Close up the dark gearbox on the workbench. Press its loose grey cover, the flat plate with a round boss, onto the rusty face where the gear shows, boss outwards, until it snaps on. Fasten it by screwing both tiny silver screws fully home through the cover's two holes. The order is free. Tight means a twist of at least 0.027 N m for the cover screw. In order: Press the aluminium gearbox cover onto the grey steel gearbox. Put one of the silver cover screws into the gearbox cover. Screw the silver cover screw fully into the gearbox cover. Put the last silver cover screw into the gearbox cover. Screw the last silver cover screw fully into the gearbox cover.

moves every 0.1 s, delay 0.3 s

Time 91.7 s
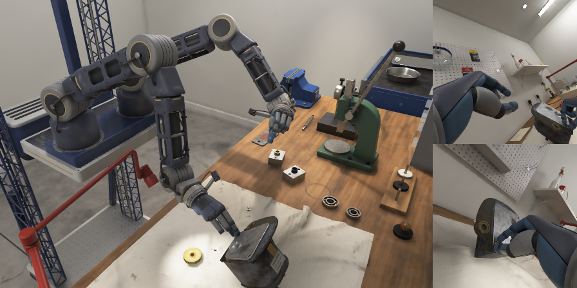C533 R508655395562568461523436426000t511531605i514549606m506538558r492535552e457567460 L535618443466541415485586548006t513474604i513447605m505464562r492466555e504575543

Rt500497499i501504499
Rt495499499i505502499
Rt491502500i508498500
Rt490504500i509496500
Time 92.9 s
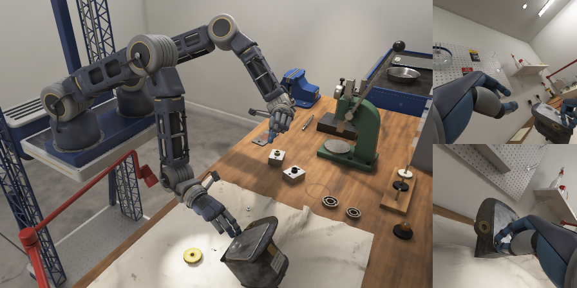C533 R508655395562568461523436426000t506534604i519546605m506538558r492535552e457567460 L535618443466541415485586548006t513474604i513447605m505464562r492466555e504575543

Rt507507498
Rt507508497i498493497
hold
hold
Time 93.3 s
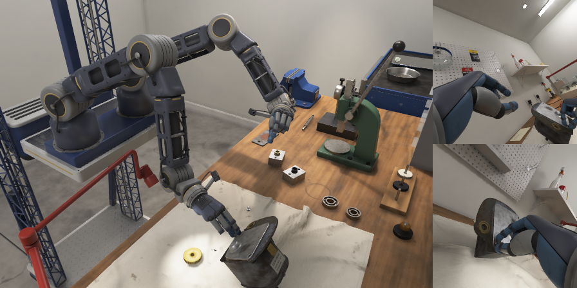C533 R508655395562568461523436426000t508532605i518547605m506538558r492535552e457567460 L535618443466541415485586548006t513474604i513447605m505464562r492466555e504575543

hold
Rt502507498i500494498
Rt499501499i501500499
Rt498496500i502504500
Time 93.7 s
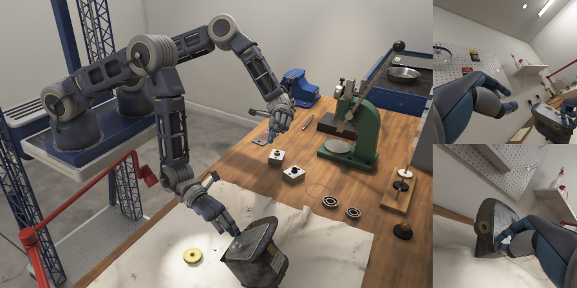C533 R508655395562568461523437426000t510532605i516548605m506538558r492535552e457567460 L535618443466541415485586548006t513474604i513447605m505464562r492466555e504575543

Ri501504500
Rt501496500i499504500
Rt503498500i497503500
Rt504498500i496502500
Rt499500500i500499500
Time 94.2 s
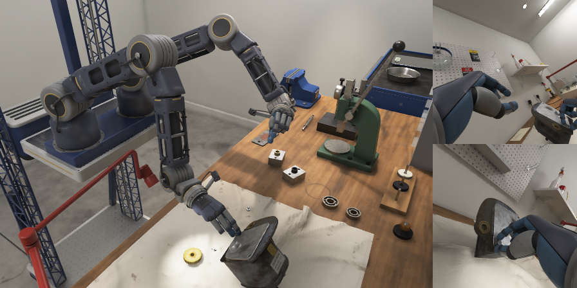C533 R508655395562568461523437426004t508528605i518552605m506538558r492535552e457567460 L535618443466541415485586548006t513474604i513447605m505464562r492466555e504575543

Rt501499500i499499500m500499502r500500501
Rt501499500i498499500m500499504r500499503
Rt503499500
R499499500501500500500
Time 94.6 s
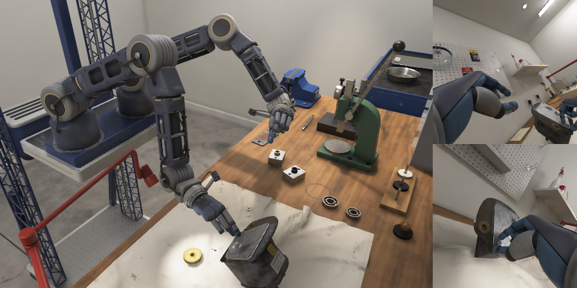C533 R508655395562568461523437426006t510527605i515553605m506538558r492535552e457567460 L535618443466541415485586548006t513474604i513447605m505464562r492466555e504575543

R499499500504499500500
R498498500505499500500
hold
hold
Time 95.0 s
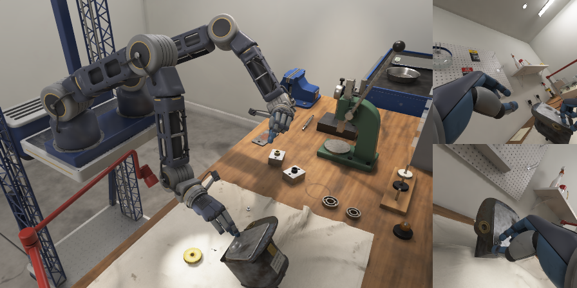C533 R508655395562569463524438425006t513526605i513553605m506537562r492534555e457566460 L535618443466541415485586548006t513474604i513447605m505464562r492466555e504575543

hold
Rt500506500i501495500
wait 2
Ri500499500
Rt501506498i501494498
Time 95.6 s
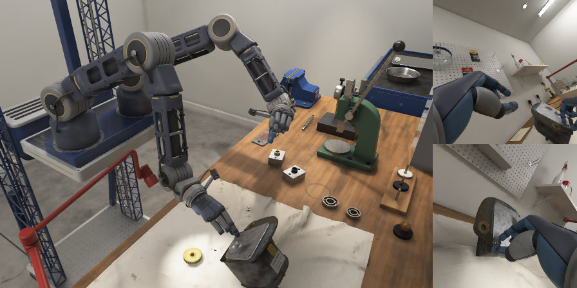C533 R508655395562570465524440423004t513528605i513551605m506537562r492534555e456565459 L535618443466541415485586548006t513474604i513447605m505464562r492466555e504575543

Rt501510496i501489496m500500497r500500498
Rt501513495i502486495
Rr500500497
R500499500507507497500m500500497
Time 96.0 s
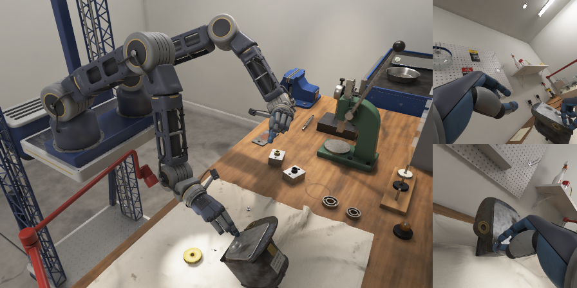C533 R508655395562570465524440423000t513531605i513550605m506537562r492534555e456565459 L535618443466541415485586548006t513474604i513447605m505464562r492466555e504575543

R500499500520522489500r500500498
R499499500528533484500m500500497r500500498e496488510
R499499500531535483500
R499499501530535483500t502513496i502489496m500500498r500500498
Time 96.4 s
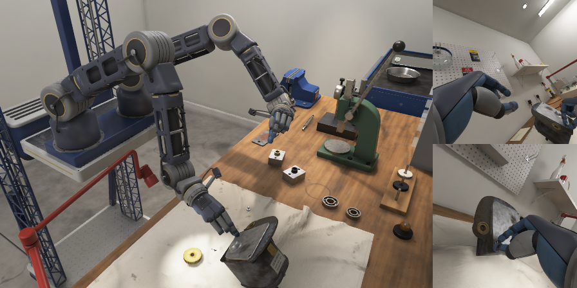C533 R508655394562570465508451413000t512531604i513548605m506537558r492534552e455563460 L535618443466541415485586548006t513474604i513447605m505464562r492466555e504575543

R499499501529534483500e488490489
R500499501529533483500t502514495m500500498r500500498e478492466
R499499500531534483500e475496458
R498499500532535482500 L499499500
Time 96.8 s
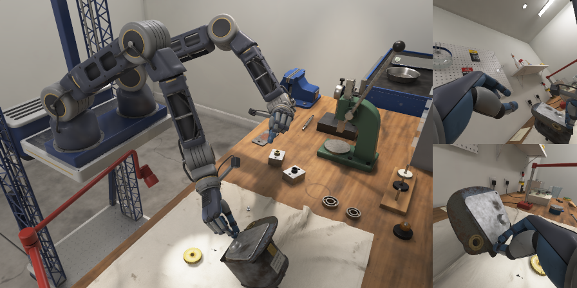C533 R508655395562570465453498412000t512531604i514548605m506537556r492534550e452558461 L535618443466541415485586548006t513474604i513447605m505464562r492466555e504575543

R498499500532536482500m500501498r500501499
R499499500533537482500
R499500500534538482500
R498500500534538481500t503512496r500501499 L499499501
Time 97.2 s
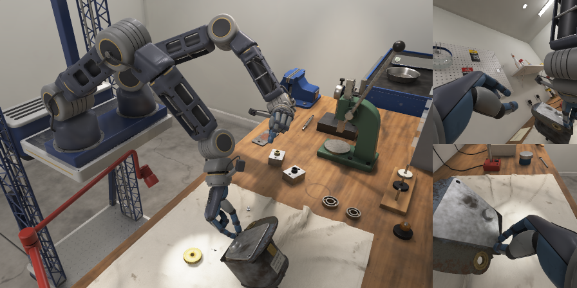C533 R508655395563570465423548458000t512531604i514549605m506537554r492534548e442558445 L535618443466542415485586548006t513474604i513447605m505464562r492466555e504575543

R498500501534538481500e468521455
R498500501533537482500e460529450
R498499499523525488500
R498499500509509495500
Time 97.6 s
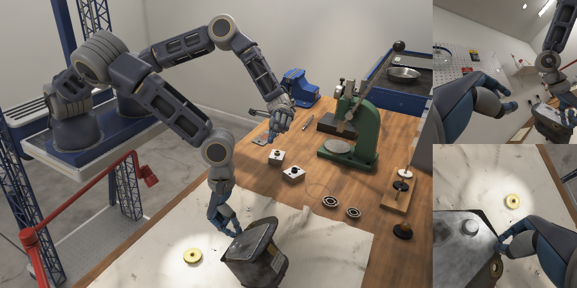C533 R509655395562570465438572532000t513532604i514549605m506538553r492536547e430563428 L535618443466542415485586548006t513474604i513447605m505464562r492466555e504575543

hold
R499499501
R499499501500500500500t501510497i502489496
Rt501504499i501495499
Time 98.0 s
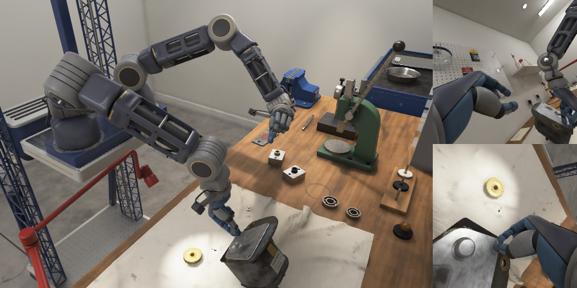C533 R508655394562570465456568559000t513532604i514549605m506538553r492536547e423569420 L535618443466542415485586548006t513474604i513447605m505464562r492466555e504575543

Rt500499500i500501500
Rt500497500i499503500
Rt500497500i499503500
hold
Rt500498500i500501500m500500501r500500501
Rt500498500m500498503r500499504
Rm500499506
